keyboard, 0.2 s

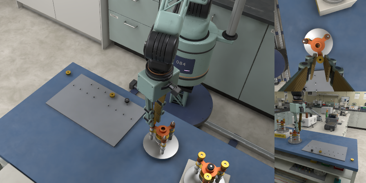R 97 925 738, 0 100 0, -75 0 -66, 24. Base. Camera 1939, 3 73 69, 100 -4 0

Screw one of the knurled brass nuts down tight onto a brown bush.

> e18 x23
